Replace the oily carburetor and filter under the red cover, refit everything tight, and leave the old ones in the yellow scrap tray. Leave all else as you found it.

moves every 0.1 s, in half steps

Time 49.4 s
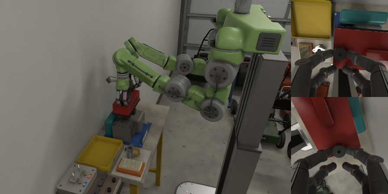C531 R482660547500600500414500550020t518482646i518517646m482511645r482488645e556622544 L473660504500600500514500599020t518518646i518482646m482488645r482512645e538620468

R484498504500378500500t500518493i500474489m500481491r500519491 L499498518500380500500t501483493i500525489m500519491r500481491e485514515
R484498499500376500500r500513494e491484502 L496498515500378500500t501483493i500526489e486498513
R484498498500378500500e485474500 L492498514500376500500m500513494r500487494
R486498492500378500500e486474498 L488498511500376500500t500483493i500525489
R487498488502378501500 L485498508500378500500
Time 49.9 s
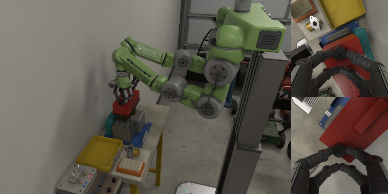C531 R478660547500600500415500447018t518483646i518517647m482505642r482494642e553615544 L471660508500600500419500558018t519517646i518483646m482494642r482505642e535623471

R489498487502378501500 L484498504500378500500
R492498483500378500500 L484498499500378500500
R497498482500376500500 L485498496500376500500
R501498482500378500500e491520493 L486498492500378500500e492472498
R506498481500378500500e493530494 L489498488500378500500
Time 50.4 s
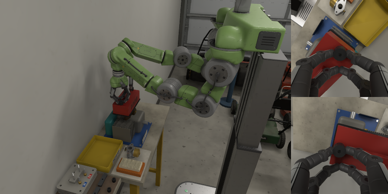C531 R475660543500600500509500400018t518483646i518517647m482505642r482494642e551613543 L466660509500600500411500455018t518517646i518483646m482494642r482505642e530624473

R509498482500378500500 L490498485500378500500
R513498485500378500500 L495498482500378500500
R516498488500376500500e507510496 L497498480500378500500e500482492
R519498491499376502500e509522496 L502498480500376500500
R521498493499376502500 L506498479500376500500
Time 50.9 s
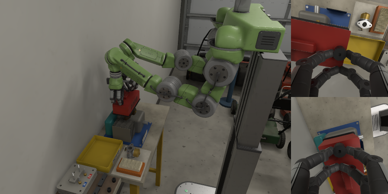C531 R478660539500600500592500462018t518484646i518518647m482505642r482494642e554615541 L464660504500600500499500400018t518517646i518483646m482494642r482505642e529622471

R521500498500378500500 L512498481500378500500
R520498502500378500500e510514501 L513498483500378500500e512484489
R521498506500376500500e508530502 L516498486500378500500
R520500510499376502500 L520500489500378500500
R515500513500376500500e507508506 L521498492501378498500e512494493
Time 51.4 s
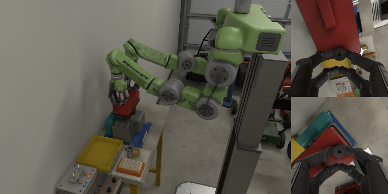C531 R483660540500600500576500565018t518483646i518517647m482505642r482494642e558617541 L466660500499600500589500454018t518517646i518482646m482494642r482505642e532625469

R512498516500378500500e503510505 L522498496501378498500
R510500517500378500500e502510507 L523500500500378500500e516494494
R505500518500378500500e500500506 L524498505500376500500e513506499
R502498515500402500500t500509497i500486495m500494497r500507497e498496506 L517498507500402500500t500492497i500514495m500507497r500493497e506506502
R502498509500448500500t499500500i500500501m500499500r500501500 L509498505500450500500t500501500i500501500m500501500r500499500
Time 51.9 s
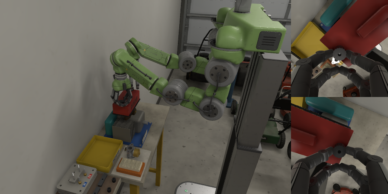C531 R484660544500600500484500599018t518483646i518517647m482505642r482494642e559618543 L471660500500600500585500553019t518517646i518482647m482494643r482506643e536624468

Rt500499500i500501500m500501500r500499500 Li500499500m500499500r500501500
Rt500499500i500502500m500501500r500498500 Lt500501500i500499500m500499500r500501500
Rt500499499i500502499m500502499 Lt500501500i500498500m500498500r500502500
Rt500498500i500503500m500502500r500498500 Lt500502500i500498500m500498500r500502500
Rt500496500i500503500m500510502r500492502 Lt500504500i500497500m500497500r500503500
R502498499500508500500i500502500m500512503r500489503 L502498499500508500500t500503500m500494501r500506501
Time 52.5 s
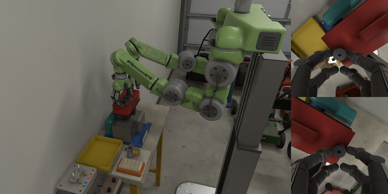C531 R484660544500600500477500597026t518479647i518521647m482509643r482489643e559618543 L471660501500600500582500558027t518521646i518479647m482491643r482509643e536624468

R502494492500550500500t500499500m500511503r500490503 L497494497500548500500t500501500i500499500m500491502r500509502
R502488484499594502500m500507502r500493502 L490488493500594500500m500490502r500510502
R499486481499618502500 L485484496500618500500m500492502r500508502
R497486482500622500500m500503501 L484486498500622500500
R492490483500622500500e483498495 L485490502500622500500m500497501r500503501e491484502
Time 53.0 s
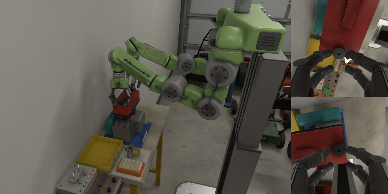C531 R484658541500600500551500586029t518478647i518522647m482521646r482479646e557621542 L468658500500600500599500485029t518522646i518478647m482480646r482520646e534618468

R489494487500622500500 L486494506502622501500e488476505
R486498490500622500500r500499500 L488498511500622500500e488480507
R485498494500622500500 L490498514500622500500e487484509
R486500498500622500500 L496500515500622500500e488494511
R484496504499622502500e487498501 L497496518502622501500e490494512
